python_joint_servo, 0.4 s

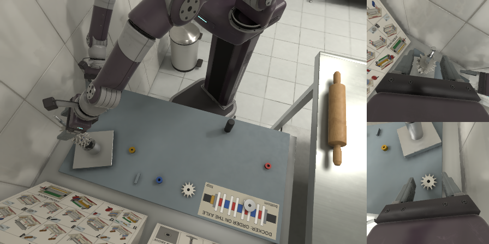R joints -1 57 73 18 99 32 45, 584 -64 77, 51 54 -67, 72 -69 0, 67. L joints 1 51 33 48 79 24 80, 715 107 258, 63 -39 -67, -52 -85 0, 67. Torso joints 818. Base. Camera 593 533 849, -26 -33 -91, -80 61 1
right.servo_j([-0.013, 0.998, 1.272, 0.307, 1.722, 0.565, 0.790])
right.gripper.move(0.067)
left.servo_j([0.010, 0.892, 0.568, 0.838, 1.370, 0.416, 1.390])
left.gripper.move(0.067)
torso.move(0.818)
base.move(0.000, 0.000, 0.000)

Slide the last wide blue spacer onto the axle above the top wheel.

right.servo_j([-0.013, 0.996, 1.274, 0.306, 1.724, 0.565, 0.788])
left.servo_j([0.028, 0.807, 0.654, 0.862, 1.424, 0.423, 1.318])
